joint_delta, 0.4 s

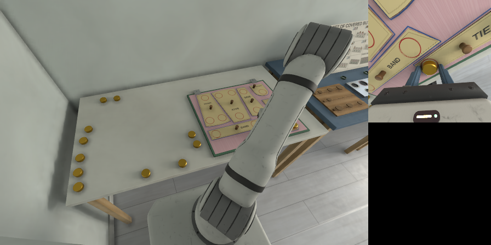R joints 51 43 103 -5 48 -13, 353 -388 28, -20 14 -97, -55 -83 0, 46. Torso joints 493. Base. Camera -4 129 718, 60 -17 -78, -28 -96 0

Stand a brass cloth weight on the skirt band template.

R500489501501509499504 B500500500
